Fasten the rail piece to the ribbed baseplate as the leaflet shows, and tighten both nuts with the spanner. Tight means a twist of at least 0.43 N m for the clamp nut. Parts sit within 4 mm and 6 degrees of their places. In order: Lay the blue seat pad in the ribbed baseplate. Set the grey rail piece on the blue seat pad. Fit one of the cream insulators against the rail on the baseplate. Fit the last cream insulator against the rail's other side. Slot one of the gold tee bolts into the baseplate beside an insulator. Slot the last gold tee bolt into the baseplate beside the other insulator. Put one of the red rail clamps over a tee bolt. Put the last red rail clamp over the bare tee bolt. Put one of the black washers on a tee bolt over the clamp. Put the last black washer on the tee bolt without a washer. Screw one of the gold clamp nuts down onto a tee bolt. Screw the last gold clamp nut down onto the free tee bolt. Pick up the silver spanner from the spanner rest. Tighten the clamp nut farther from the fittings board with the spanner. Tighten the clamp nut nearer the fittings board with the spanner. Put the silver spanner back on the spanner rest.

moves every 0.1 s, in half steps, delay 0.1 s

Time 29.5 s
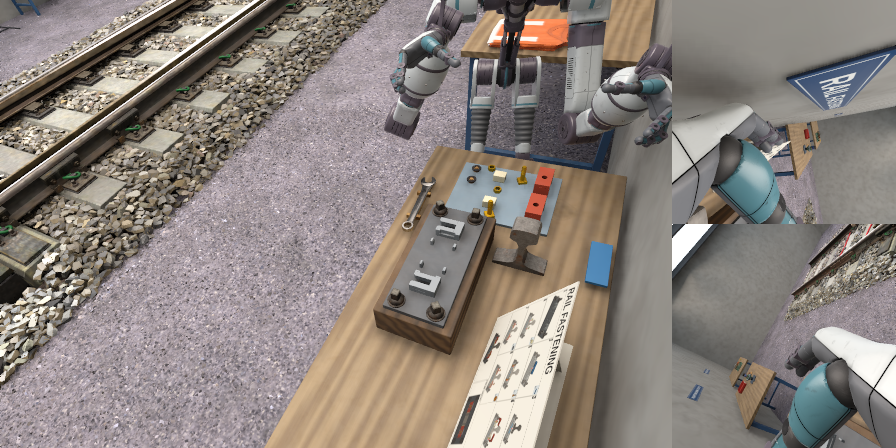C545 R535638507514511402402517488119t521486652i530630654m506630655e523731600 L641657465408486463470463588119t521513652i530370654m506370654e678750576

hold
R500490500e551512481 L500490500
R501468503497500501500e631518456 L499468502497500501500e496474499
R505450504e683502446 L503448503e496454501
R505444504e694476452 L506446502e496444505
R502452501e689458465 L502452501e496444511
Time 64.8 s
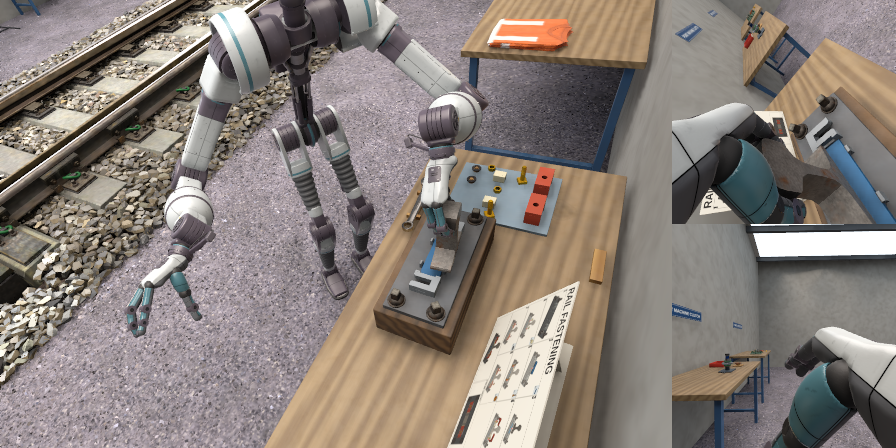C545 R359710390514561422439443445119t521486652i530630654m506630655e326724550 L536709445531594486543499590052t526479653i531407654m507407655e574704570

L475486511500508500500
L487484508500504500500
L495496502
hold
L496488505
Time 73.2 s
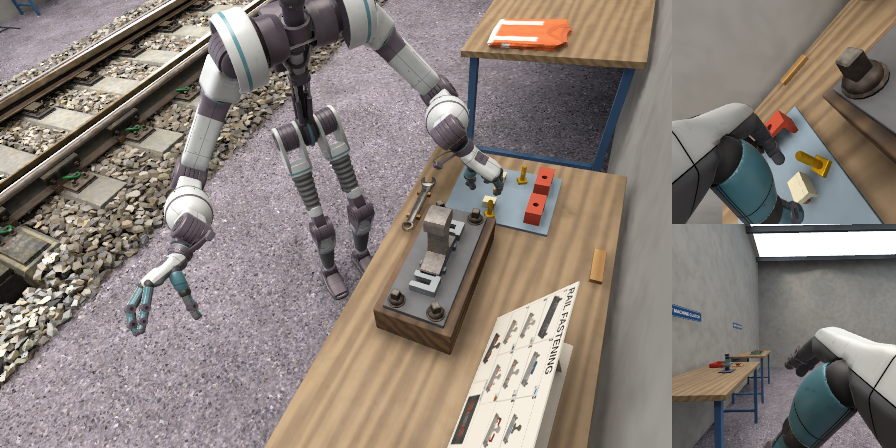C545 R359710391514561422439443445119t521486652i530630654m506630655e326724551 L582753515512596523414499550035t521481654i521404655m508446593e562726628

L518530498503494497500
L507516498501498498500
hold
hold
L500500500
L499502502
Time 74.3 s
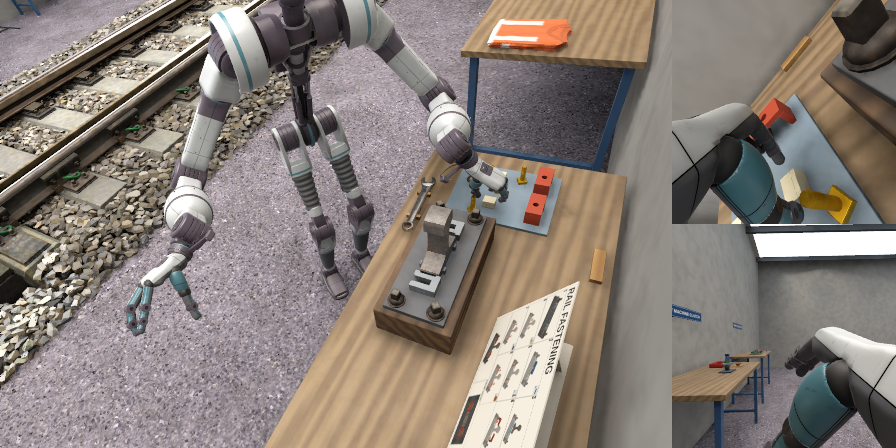C545 R359710391514560422438443445119t521486652i530630654m506630655e326724551 L586762516514595526412500547035t521481654i521404655m508446593e561727628

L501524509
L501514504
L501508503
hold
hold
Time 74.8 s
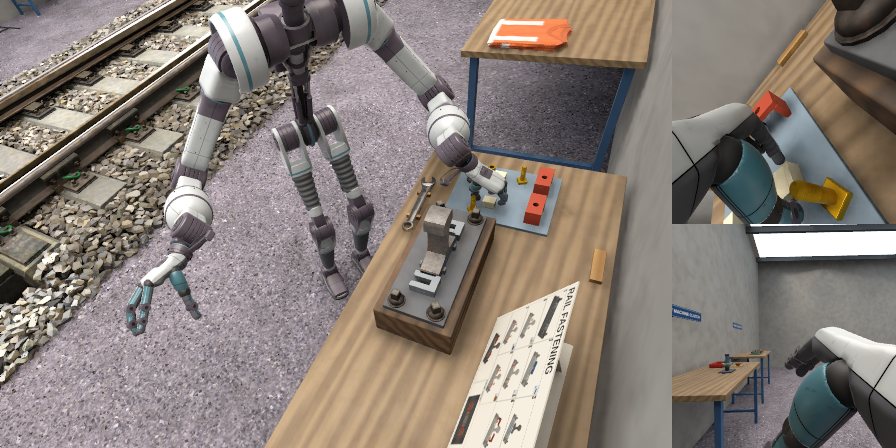C545 R359710391514560422438443445119t521486652i530630654m506630655e326724551 L587766518514595526412500548035t521481654i521404655m508446593e560727631

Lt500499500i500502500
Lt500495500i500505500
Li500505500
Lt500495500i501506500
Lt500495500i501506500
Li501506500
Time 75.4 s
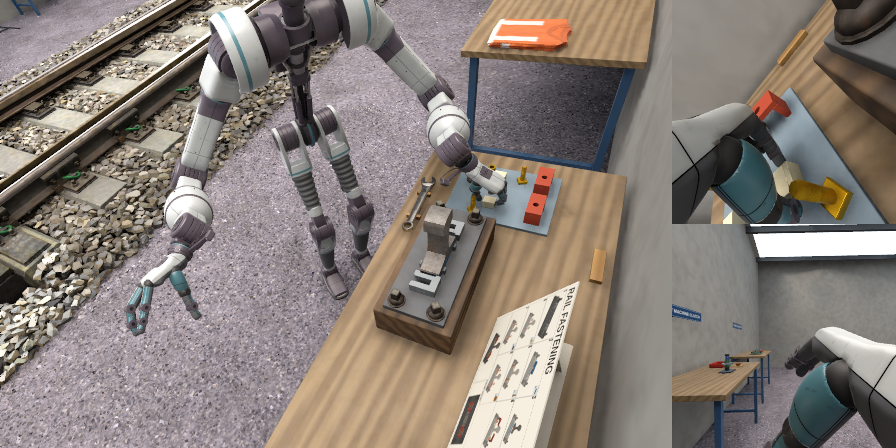C545 R359710391514560422438443445119t521486652i530630654m506630655e326724551 L586766518514595526412500548027t522476654i522410655m508446593e560727631

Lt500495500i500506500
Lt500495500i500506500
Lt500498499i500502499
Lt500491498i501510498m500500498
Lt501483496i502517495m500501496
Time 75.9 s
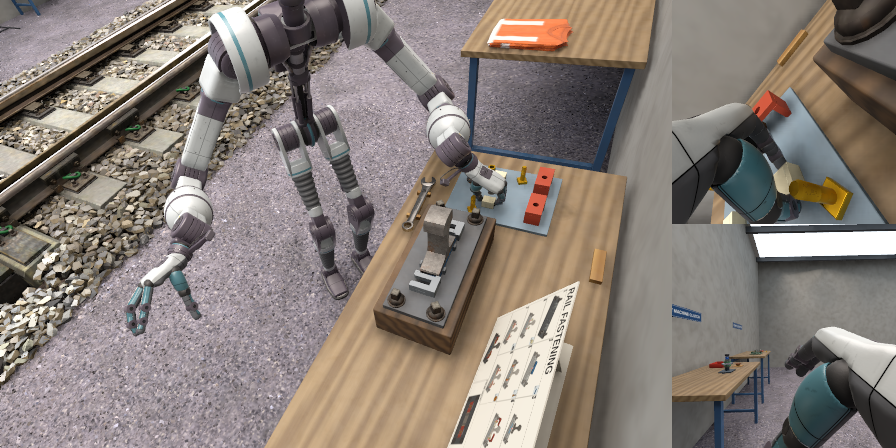C545 R359710391514560422438443445119t521486652i530630654m506630655e326724551 L586766518514595526412500548022t522472654i523415655m508446593e560727631

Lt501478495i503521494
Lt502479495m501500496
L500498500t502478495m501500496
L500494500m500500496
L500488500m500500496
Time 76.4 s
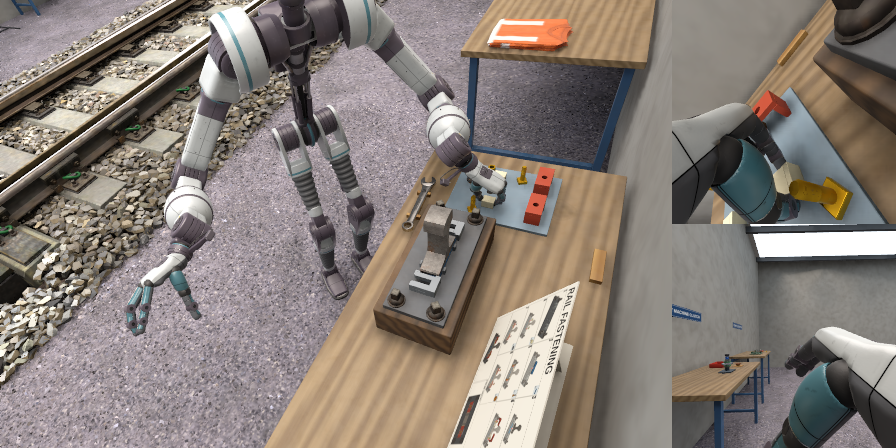C545 R359710391514560422438443445119t521486652i530630654m506630655e326724551 L586766518514595526412500548019t521471653i523417654m509446586e560727631

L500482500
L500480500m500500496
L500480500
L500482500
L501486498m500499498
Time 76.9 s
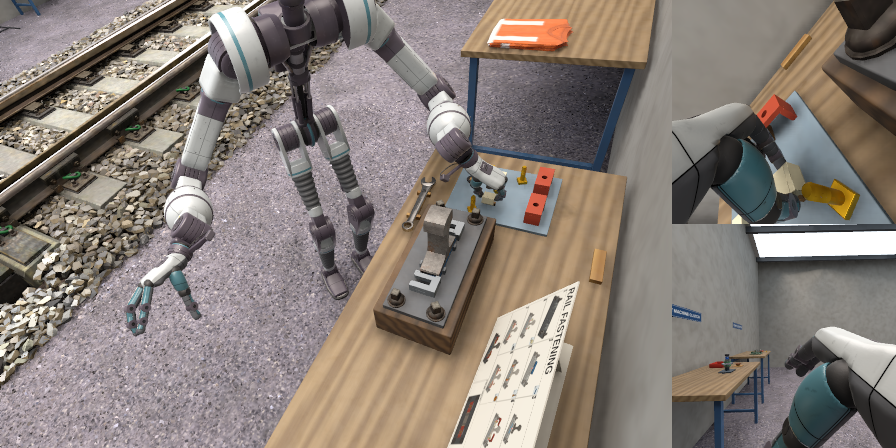C545 R359710391514560422438443445119t521486652i530630654m506630655e326724551 L586762518514595526412500548019t521471653i523417654m509446581e560726631

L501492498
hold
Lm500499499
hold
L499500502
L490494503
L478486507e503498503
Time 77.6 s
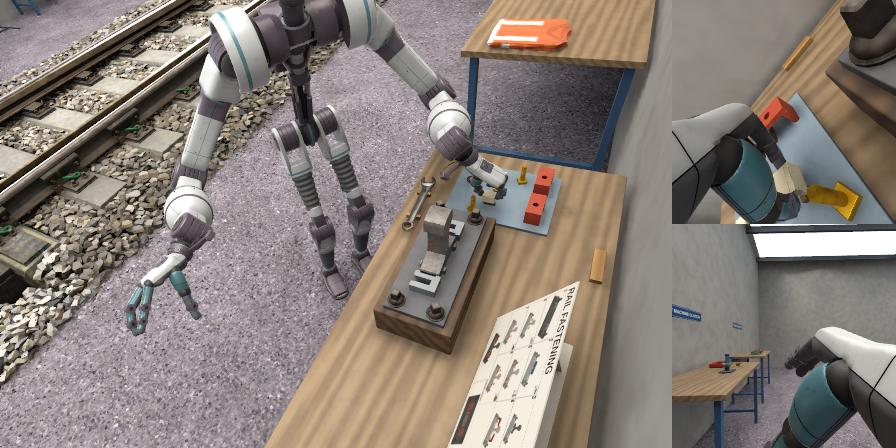C545 R359710391514560422438443445119t521486652i530630654m506630655e326724551 L586760518514595526412500548020t521471653i523417654m509445579e561726630

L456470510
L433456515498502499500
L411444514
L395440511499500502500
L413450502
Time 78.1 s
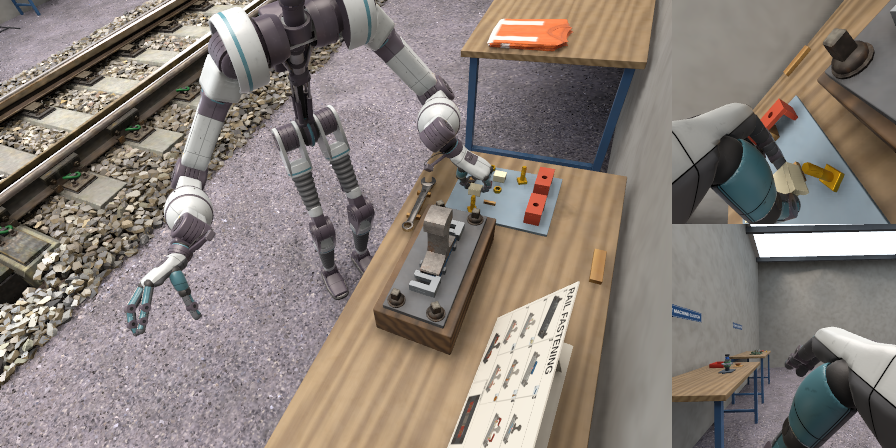C545 R359710391514560422439443445119t521486652i530630654m506630655e326724550 L572751521515596525413501549020t521471653i523417654m509445579e559728630

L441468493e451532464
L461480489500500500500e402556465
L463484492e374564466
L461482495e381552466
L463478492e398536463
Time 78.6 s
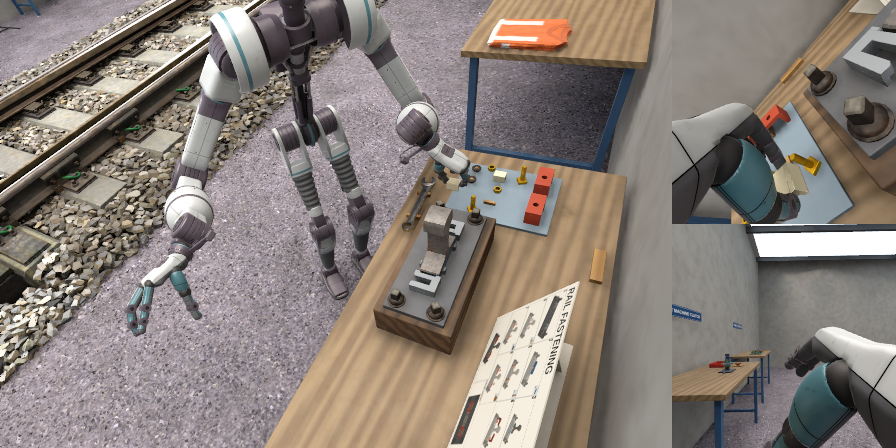C545 R359710391514561422439443445119t521486652i530630654m506630655e326724551 L556742519514596524413501549020t521471653i523417654m509445579e539740622

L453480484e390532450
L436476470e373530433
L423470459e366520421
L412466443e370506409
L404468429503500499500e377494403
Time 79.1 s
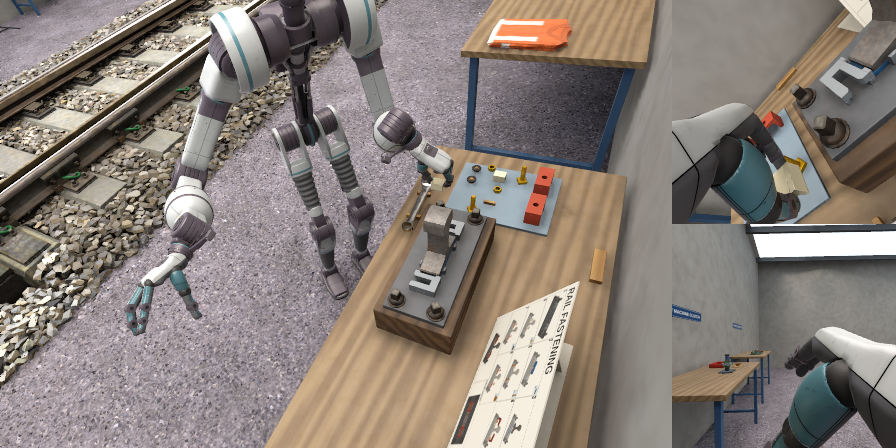C545 R359710391514560422438443445119t521486652i530630654m506630655e326724550 L541735513514596524413501549020t521471653i523417654m509445579e507748607

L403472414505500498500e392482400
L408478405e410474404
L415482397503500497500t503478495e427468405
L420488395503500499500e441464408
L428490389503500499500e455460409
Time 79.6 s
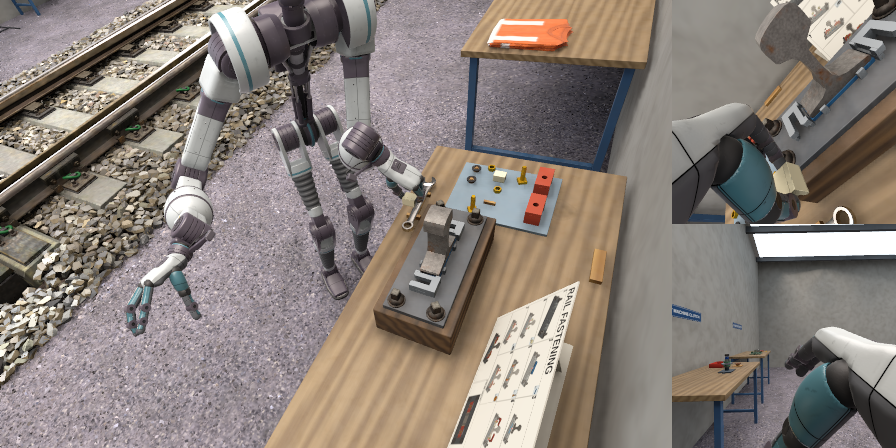C545 R359710391514560422438443445119t521486652i530630654m506630655e326724550 L516728490515595527412501548020t521471653i523417654m509445579e479743580

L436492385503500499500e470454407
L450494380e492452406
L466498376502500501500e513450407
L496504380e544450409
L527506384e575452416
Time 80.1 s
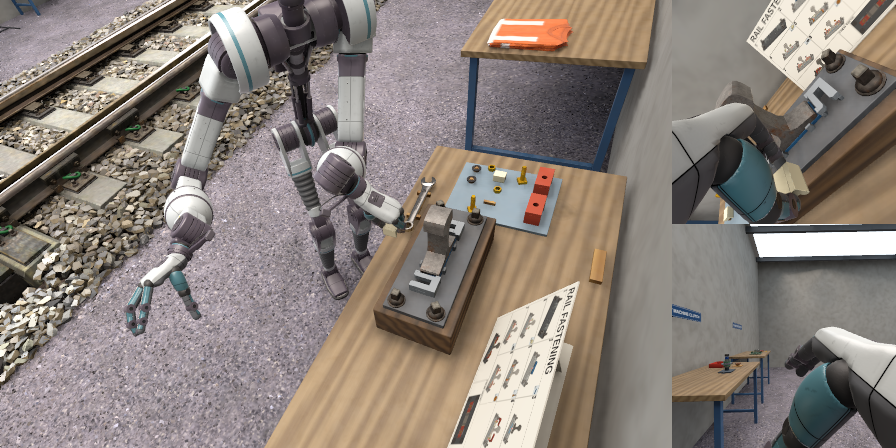C545 R358710391514560422438443445119t521486652i530630654m506630655e326724550 L500726459517594531412500548020t522471653i523417654m509445579e474730554

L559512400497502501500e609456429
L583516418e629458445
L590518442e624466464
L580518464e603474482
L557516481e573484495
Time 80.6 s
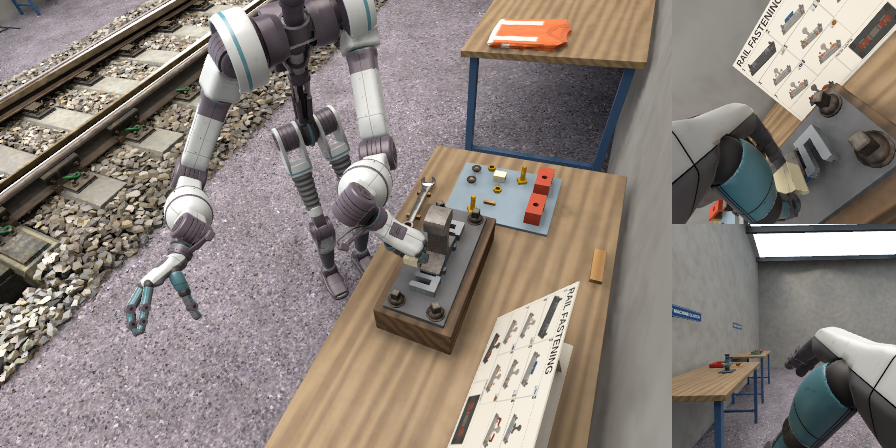C545 R359710391514560422439443445119t521486652i530630654m506630655e326724551 L515729434518593532413500548020t522471653i523417654m509445579e500717535

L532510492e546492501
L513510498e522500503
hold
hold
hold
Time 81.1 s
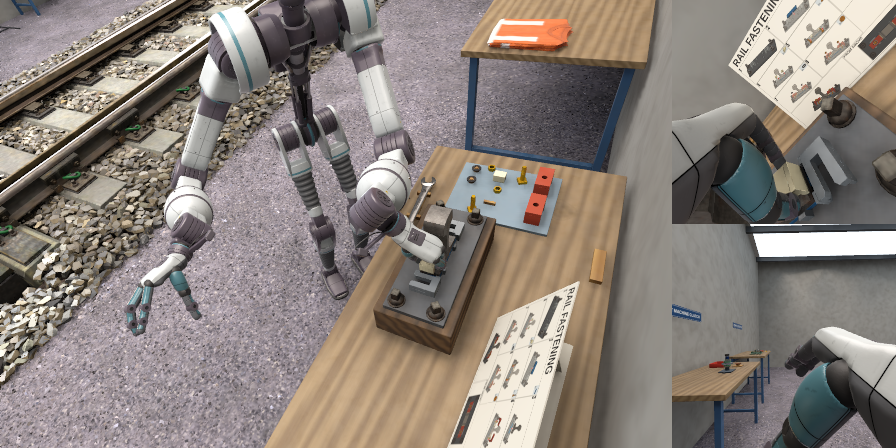C545 R359710391514560422438443445119t521486652i530630654m506630655e326724551 L523732431517594531413500549020t522471653i523417654m509445579e511715535

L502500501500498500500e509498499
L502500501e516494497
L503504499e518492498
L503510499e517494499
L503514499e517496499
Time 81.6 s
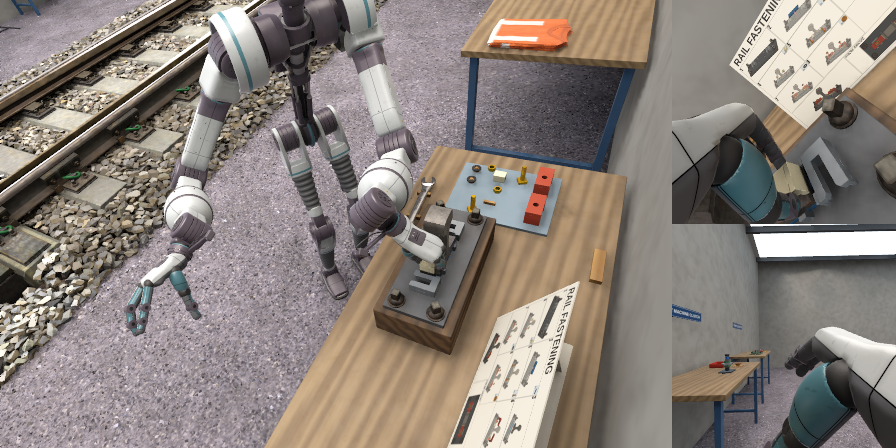C545 R359710391514560422438443445119t521486652i530630654m506630655e326724550 L523732431517594531412500548020t522471653i523417654m509445579e514714534

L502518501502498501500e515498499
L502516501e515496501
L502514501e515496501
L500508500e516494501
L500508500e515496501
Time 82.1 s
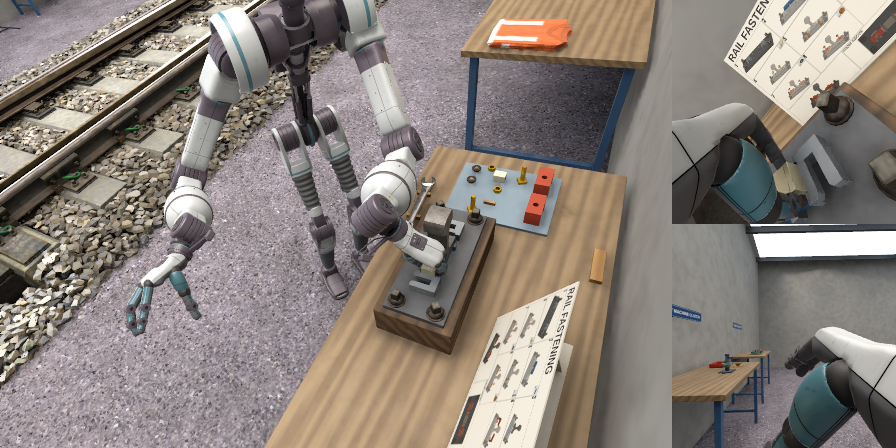C545 R359710391514560422438443445119t521486652i530630654m506630655e326724550 L523736431517593532412500547020t522471653i523416654m509445579e518713534

Le508498501
hold
hold
L500500500t502484496i502515496
Lt501494499i501505499
Lt500501500i500499500
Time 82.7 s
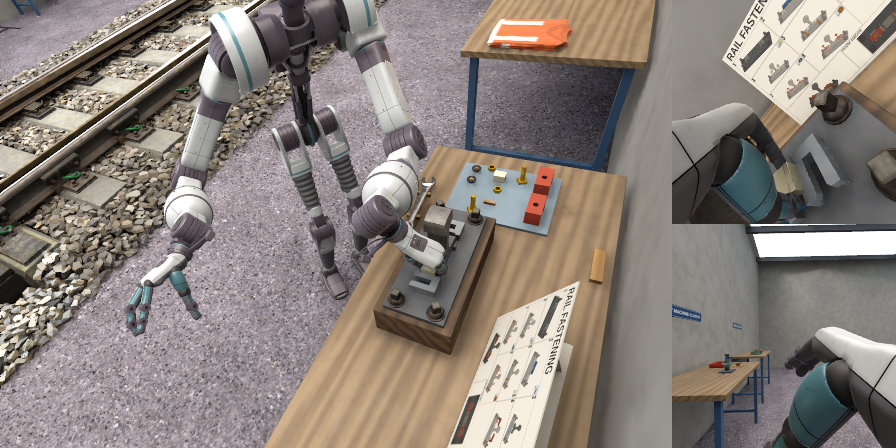C545 R359710391514560422438443445119t521486652i530630654m506630655e326724550 L523737431516593532412500547020t522471653i523416654m509445579e520712534

hold
Lt500501500
Lt500501500i500499500
Lt500503500i500498500
Lt500506500i499493500m500501504
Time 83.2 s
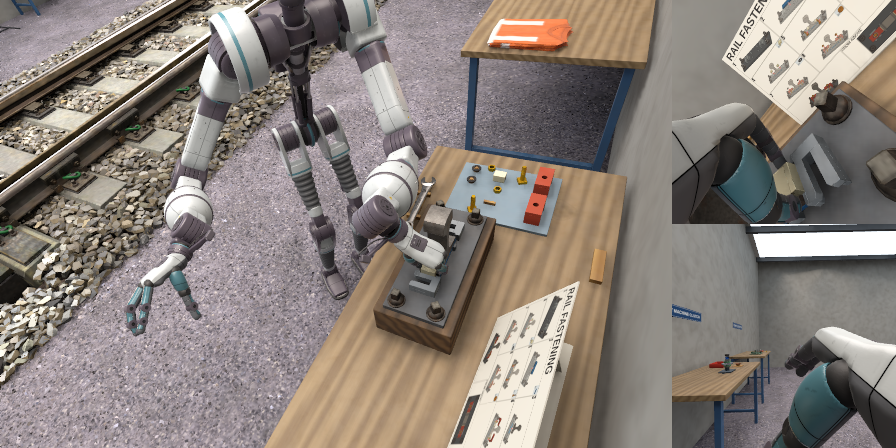C545 R359710391514560422438443445119t521486652i530630654m506630655e326724550 L523737431516593532412500547023t522473653i523414655m509445579e520712534

Li499492500m500501508
Lt500503500i499494500m500502509
Lm500500508
Lm500500506
Lm500499504
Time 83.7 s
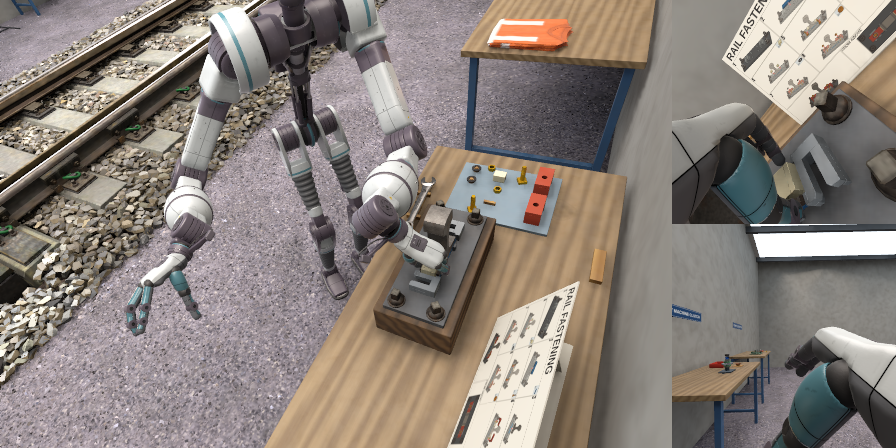C545 R359710391514560422438443445119t521486652i530630654m506630655e326724550 L523737431516593532412500547032t521478653i522406655m509447588e520712534

L498496499e508494496
L497488497e508490494
L489480501m500500501e479500495
L475474506t500501500i500499500e436520501
L451474521t500502500i500498500e387542514
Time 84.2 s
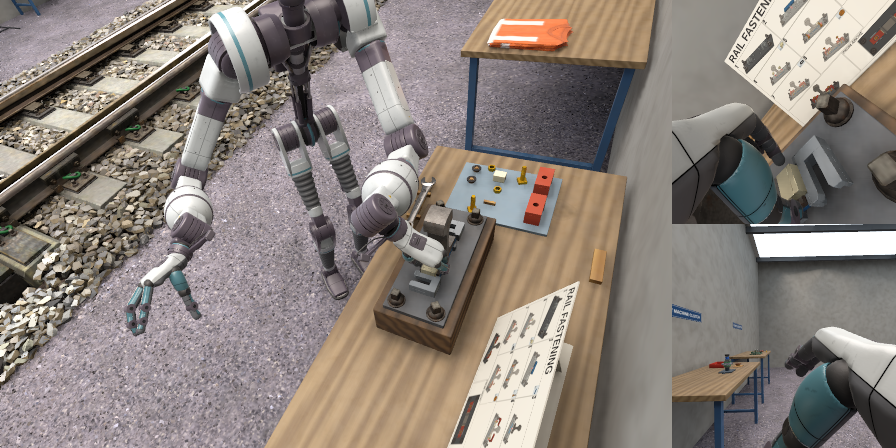C545 R359710391514560422439443445119t521486652i530630654m506630655e326724551 L523735430516593532412500547032t521478653i521406655m509446592e519711534

L431474542e361550529
L418478567499500497500e350554548
L420478587e356550563
L441480605e377548574
L470476614e406542578
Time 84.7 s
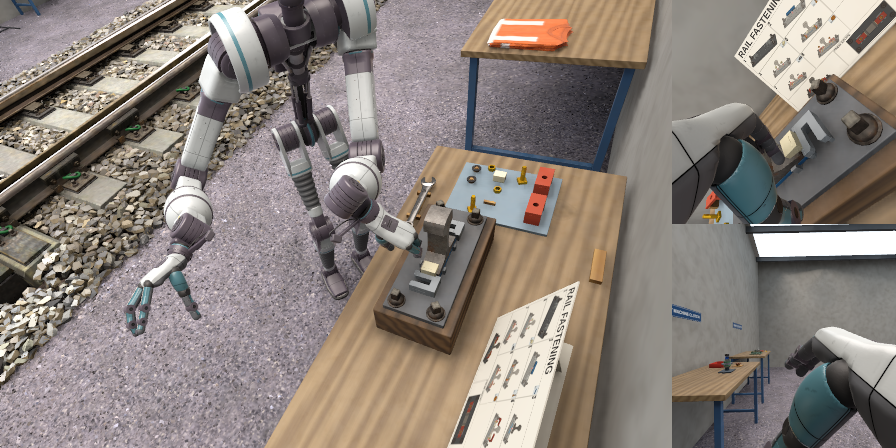C545 R358710391514560422438443445119t521486652i530630654m506630655e326724551 L505728444515594530412499547035t521480653i521404655m509446593e484724544

L506480618503498499500e439540579
L536480618e470536574
L561484614502500501500e499536571
L575490610
L584500607500498500500
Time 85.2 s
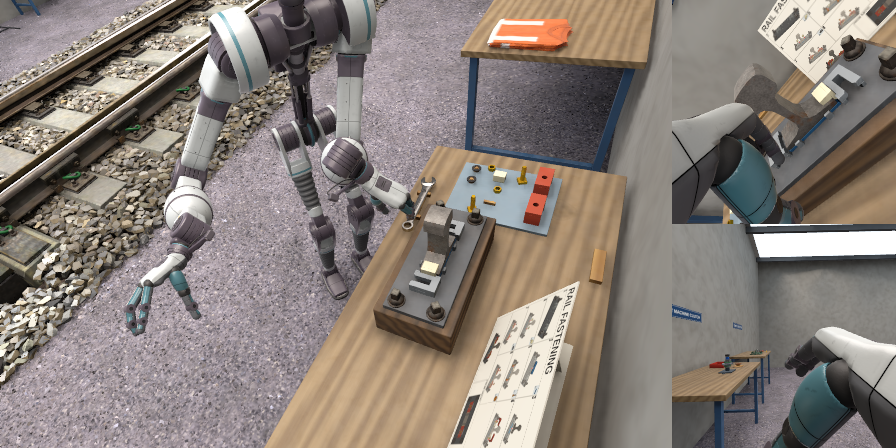C545 R358710391514560422439443445119t521486652i530630654m506630655e326724551 L508723474515595529412500547035t521480653i521404655m509446593e470735565

L587506604e551538572
L593512599500500500500e572536575
L597518592500500500500e584532581
L599526587498500499500e597526588
L600532585e604522597
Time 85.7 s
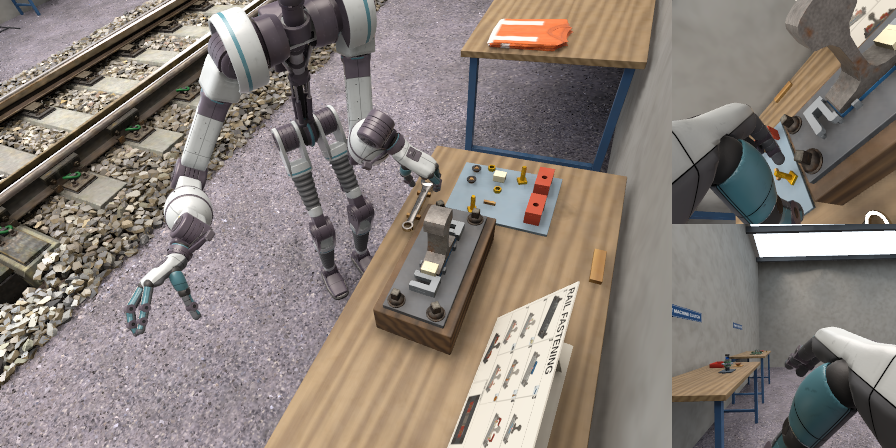C545 R358710391514560422438443445119t521486652i530630654m506630655e326724551 L532725502514595527412500547035t521480653i521404655m509446593e486745585

L601538581499500502500e581514597
L601540575e551506591
L603544571e535504588
L604548567e530502586
L605552565e527498583
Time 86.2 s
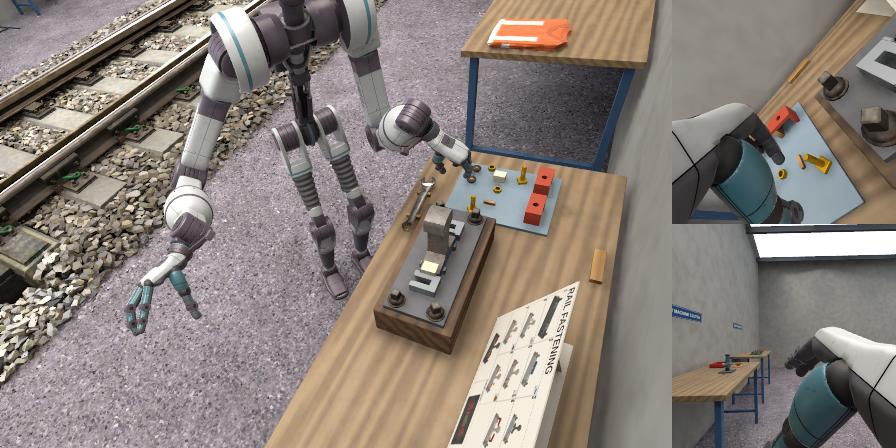C545 R359710391514560422439443445119t521486652i530630654m506630655e326724551 L560735523513596526412499547035t521480653i521404655m509446593e505748610

L604556561e526494579
L605560559e526492572
L603560556501500498500e527490564
L591556550e524490555
L578546539
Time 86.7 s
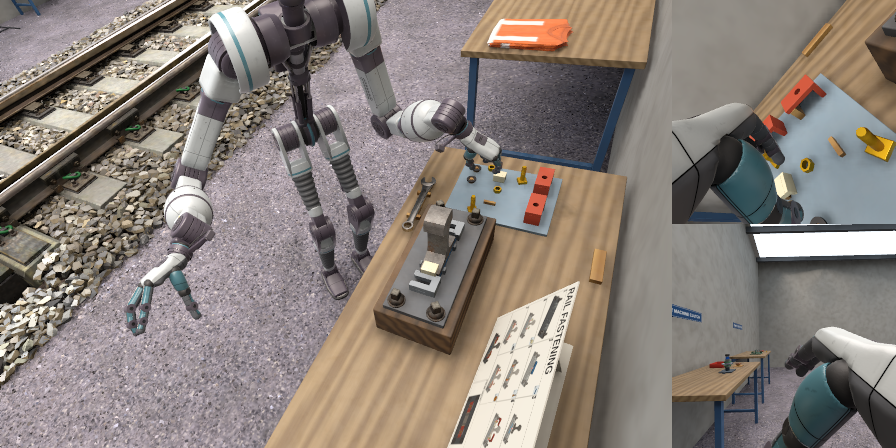C545 R359710391514560422439443445119t521486652i530630654m506630655e326724551 L588750540513595527412499547035t521480653i521404655m509446593e513747630

L556534528
L534522518
L515512507501500498500
hold
hold
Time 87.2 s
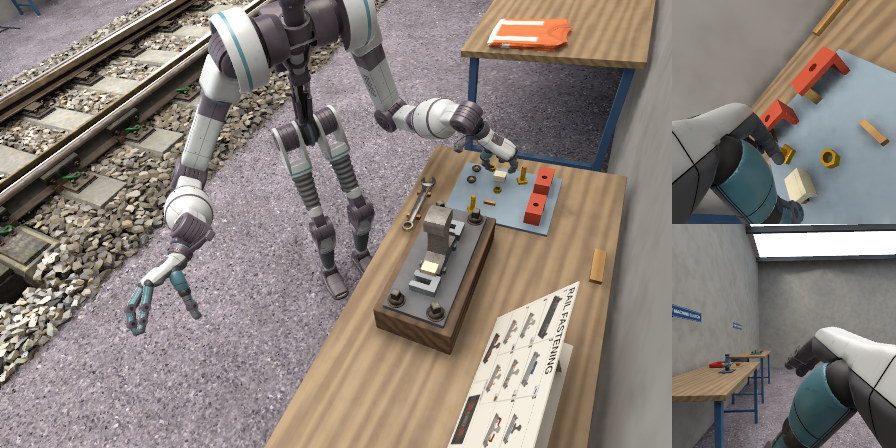C545 R359710391514560422439443445119t521486652i530630654m506630655e326724550 L602758547513595527412499547035t521480653i521404655m509446593e516745637

hold
L500506500
L501512503
L505520504500502500500
L507524504
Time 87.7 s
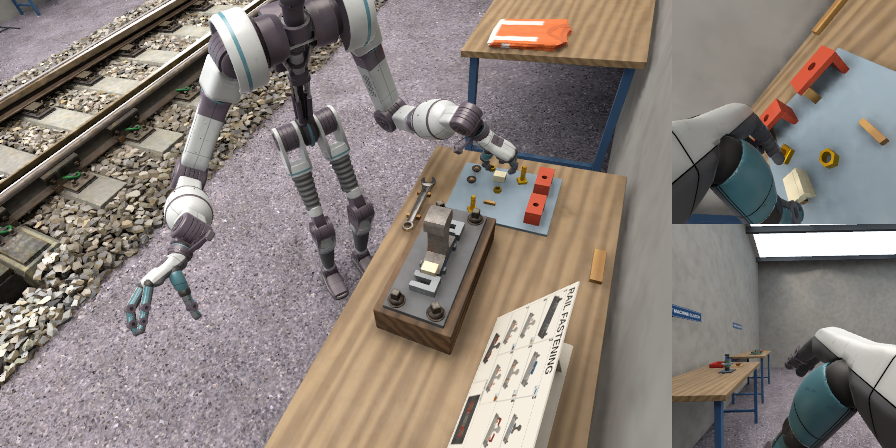C545 R359710391514560422438443445119t521486652i530630654m506630655e326724551 L602760547514595527412499547035t521480653i521404655m509446593e516745637

L504526506
L504526506
L502520505
L501510503
hold
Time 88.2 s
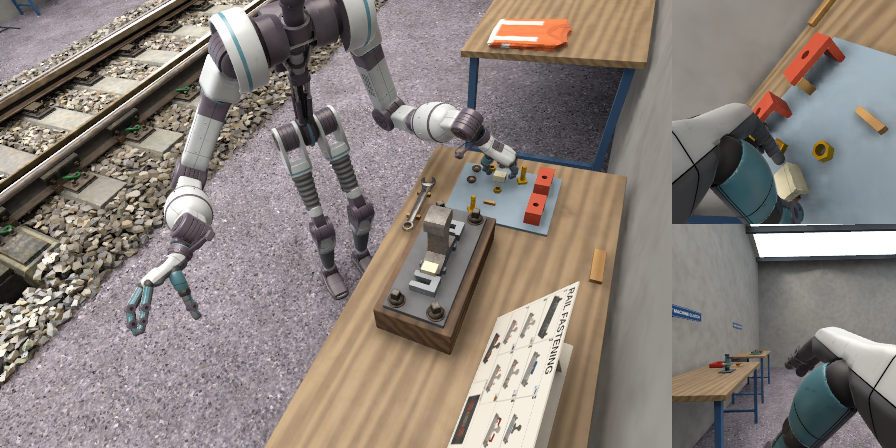C545 R359710391514560422438443445119t521486652i530630654m506630655e326724550 L603766548514595527412499547035t521480653i521404655m509446593e514745639

hold
L500500500t500497500i500502500
Lt500494500i500505500
hold
Lt500495500i501505500
Lt500496500i501505500
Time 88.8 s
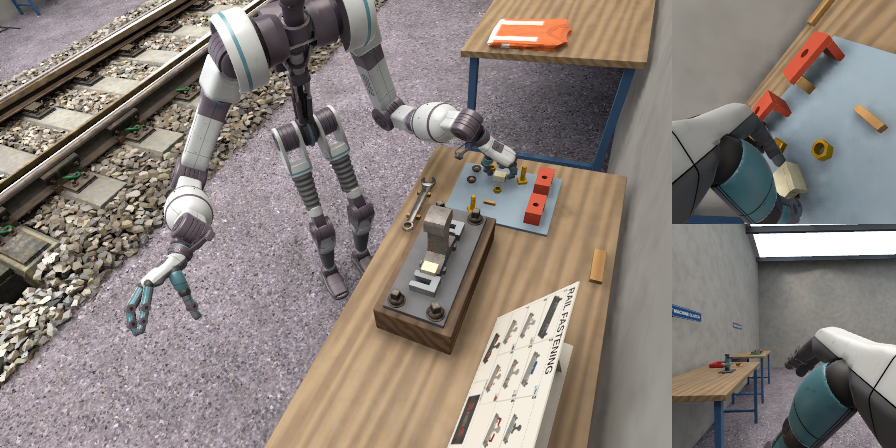C545 R359710391514560422438443445119t521486652i530630654m506630655e326724550 L603766548514595527412499547028t521475653i522408655m509446593e514745640

Lt500496500i501505500
Lt500496500i500505500
Lt500496500i500505500
Lt500497499i500503499
Lt500489498i501510498m500500497
Lt501482495i502517495m500501496
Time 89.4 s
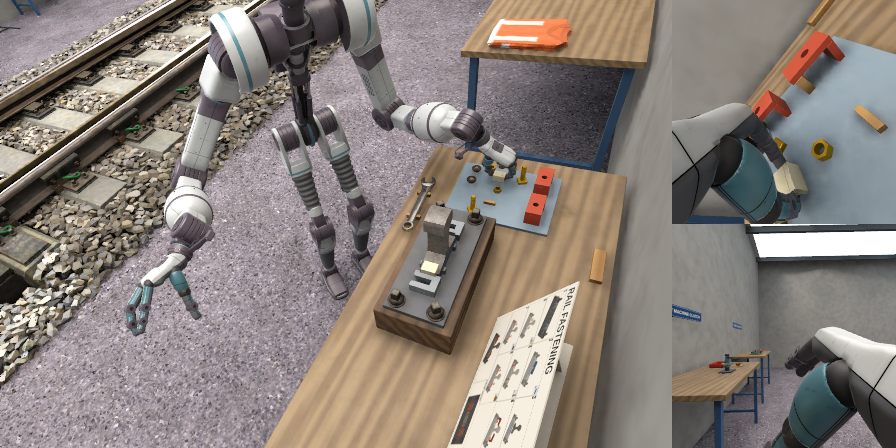C545 R359710391514560422438443445119t521486652i530630654m506630655e326724551 L603766548514595527412499547021t522471653i522414655m509446593e514745640

Lt502479495i503520495
Lt502479495i503521495m500500496
L500498500m500500496
L500494500m500500496
L500488500m500500496
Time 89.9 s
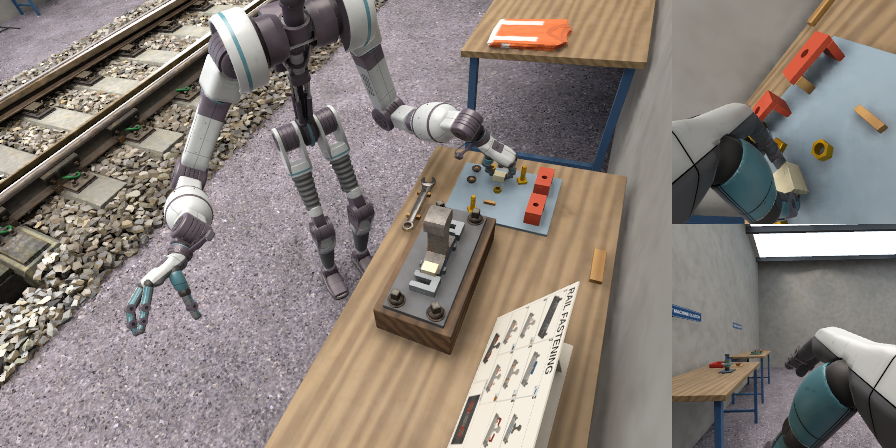C545 R359710391514560422438443445119t521486652i530630654m506630655e326724551 L603766548514595527412499547019t521470653i523415655m509446586e514745640

L500482500
L500480500m500500496
L500480500
L500484500m500499497
L500488500
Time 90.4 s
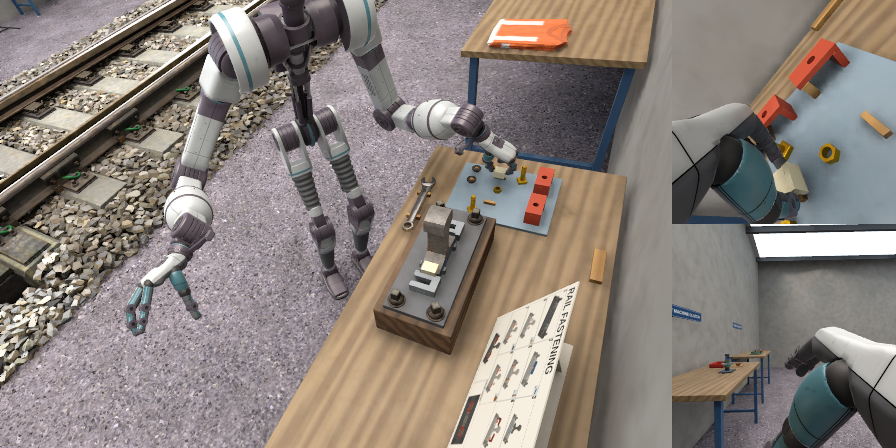C545 R359710391514560422438443445119t521486652i530630654m506630655e326724551 L603761548514595527412500547019t521470653i523415655m509446581e515745639

L500494500
Lm500499499
hold
hold
L494496494497508501500
L487490487496516505500
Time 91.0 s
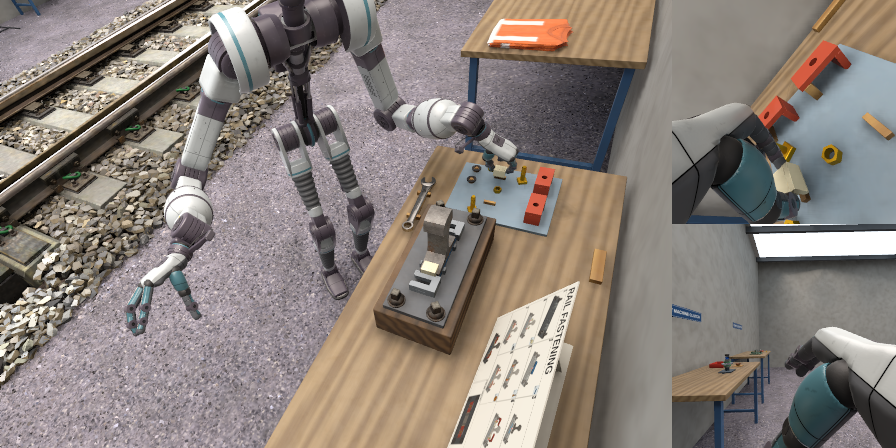C545 R359710391514560422438443445119t521486652i530630654m506630655e326724551 L603760548514595527412499548019t521470653i523415655m509444579e516745638

L478482478495528509500
L469476468493542515500
L459470459489554515500e543480536
L455466453485560514500
L451464452483564513500
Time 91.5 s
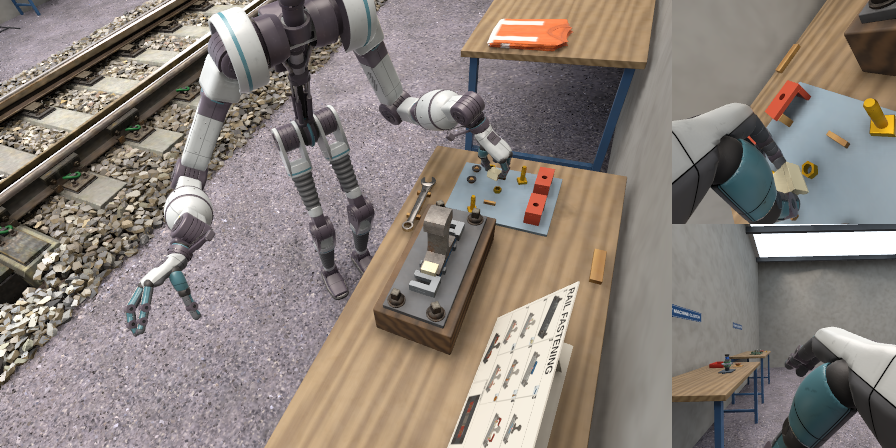C545 R359710391514560422438443445119t521486652i530630654m506630655e326724551 L595754539513598516436496576019t521470653i523415655m509444579e522742644

L451464452480566510500
L454464450479566506500
L454464450480566502500e552474520
L452464448484566497500
L451464445487566494500
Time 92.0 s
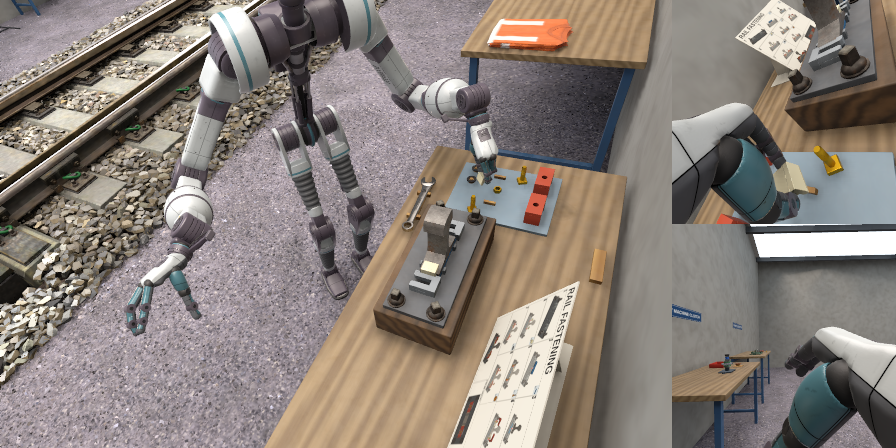C545 R359710391514560422438443445119t521486652i530630654m506630655e326724551 L582745525512599493491508599019t521470653i523415655m509444579e536735652

L454462442492566493500
L455462440496568492500e588464454
L454462438501568492500e587464430
L454462436505568491500e587462411
L457462435506568494500e580462394
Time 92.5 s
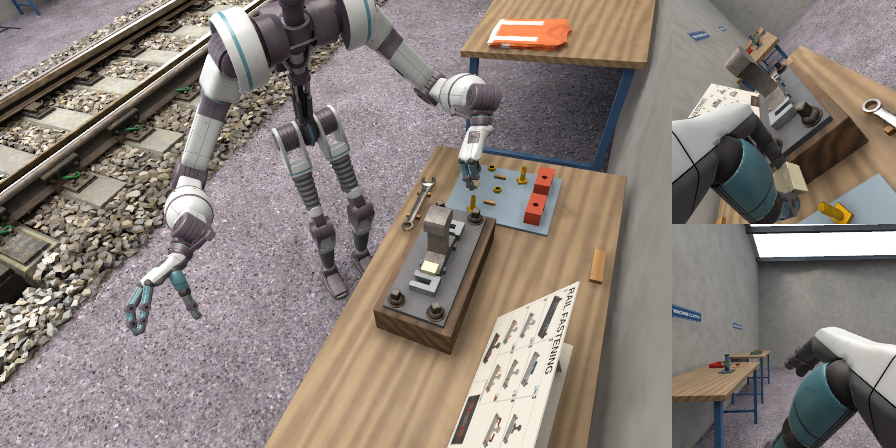C545 R359710391514560422438443445119t521486652i530630654m506630655e326724550 L569735508512598482551509585019t521470653i523415655m509444579e558725643

L459466433507568498500e564466380
L460472431506568502500e546470372
L459476429505568504500e529474366
L459484429501568504500
L459492429496566505500
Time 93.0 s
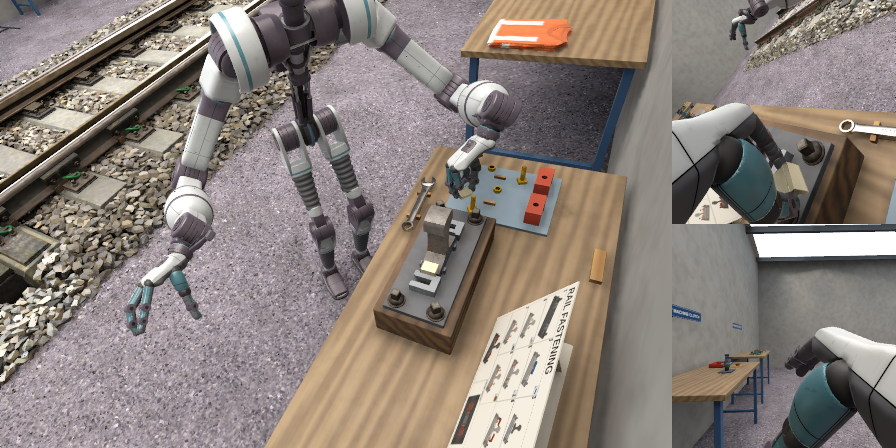C545 R359710391514560422438443445119t521486652i530630654m506630655e326724550 L557727490502598482592505538019t521470653i523415655m509444579e574717611

L458498431490566505500
L458502431487566502500
L457508433484564497500e502462406
L459512435483560494500e517448419
L466514446483550494500e517452436
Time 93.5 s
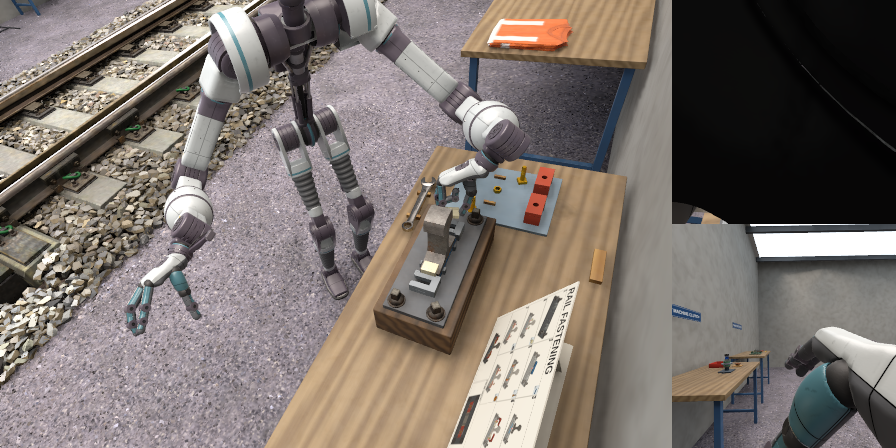C545 R359710391514560422438443445119t521486652i530630654m506630655e326724550 L545728471488596474597506477019t521470653i523415655m509444579e573710581

L474516459485538495500e502472452
L485514476491524497500
L492510487494512498500
hold
hold
